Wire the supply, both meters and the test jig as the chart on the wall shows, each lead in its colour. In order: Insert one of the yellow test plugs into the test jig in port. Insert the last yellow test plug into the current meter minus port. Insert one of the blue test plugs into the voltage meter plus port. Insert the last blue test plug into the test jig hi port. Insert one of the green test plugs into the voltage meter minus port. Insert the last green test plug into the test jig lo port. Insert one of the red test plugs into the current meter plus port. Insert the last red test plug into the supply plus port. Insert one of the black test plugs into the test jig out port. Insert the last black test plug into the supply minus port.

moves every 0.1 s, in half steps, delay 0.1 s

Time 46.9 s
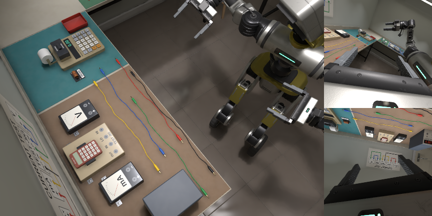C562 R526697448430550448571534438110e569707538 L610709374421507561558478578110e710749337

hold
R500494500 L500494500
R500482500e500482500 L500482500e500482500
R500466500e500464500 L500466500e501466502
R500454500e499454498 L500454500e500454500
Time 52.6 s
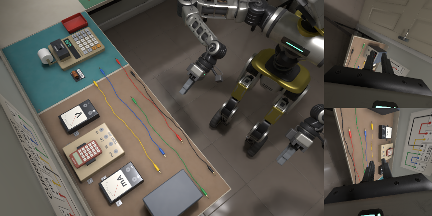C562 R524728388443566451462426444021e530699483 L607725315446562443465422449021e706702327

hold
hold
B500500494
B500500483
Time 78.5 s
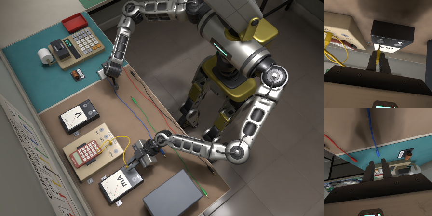C562 R428779452462577552420500440021e470714489 L466775323429558460549500413010e572726324

hold
L500502500501500502500
L498506501
L500510500
L501510502
L501510502
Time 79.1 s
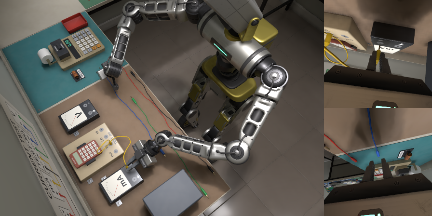C562 R428779452462577552420500440021e470714489 L465776323429558461549500413010e572727325

L500510500
L500512500498500501500
L500512500
L500514500
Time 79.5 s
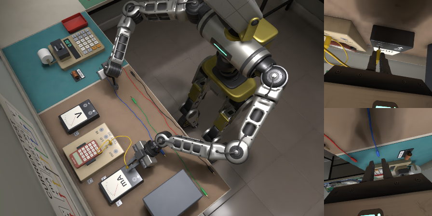C562 R428779452462577552420500440021e470714489 L465778323428557460548500413010e572728325

L502516499
L503518501e498500501
L503516501
L503520501
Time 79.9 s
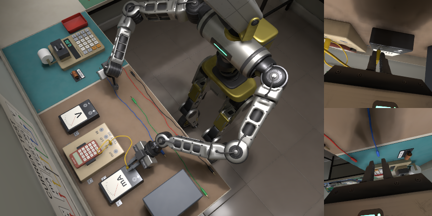C562 R428779452462577552420500440021e470714489 L466780323428556460549500413010e572729326

L504524503
L505528502
L505532502
L506536504
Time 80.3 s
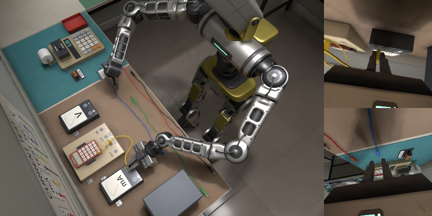C562 R428779453462577551420500440021e470714489 L466780323427555459549500413010e572730326

L508534503
L509540505
L509544505505500493500
L497504499502500499500
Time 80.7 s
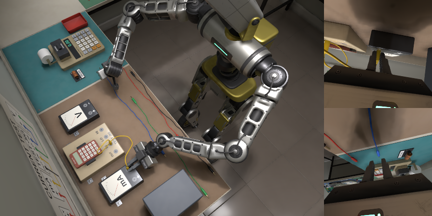C562 R428779453462577551420500440021e470714489 L466781323426554459549500413010e572731327

L497502499501500497500
hold
L499502498
hold
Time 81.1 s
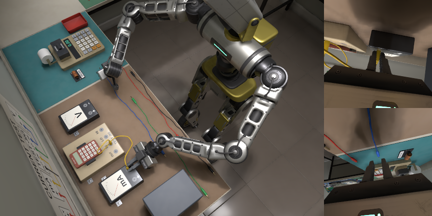C562 R428779452462577552420500440021e470714489 L465781323427554459549500413010e572731327

hold
R486518518 L499502498500500500510
R473536536500502500500
R468548545
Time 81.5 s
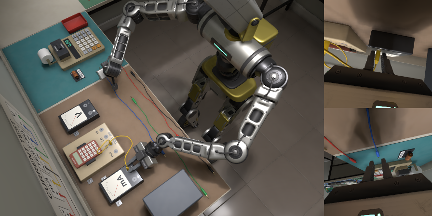C562 R426782455462577552420500440021e470715490 L465782323427554459549500413020e572731327

R471552541
R478546528
R489534514
R496518504
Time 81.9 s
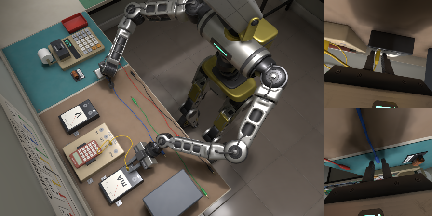C562 R420792462462577552419500441021e471718491 L465782323427554459549500413020e572731327

hold
hold
R500504500500500500479
hold
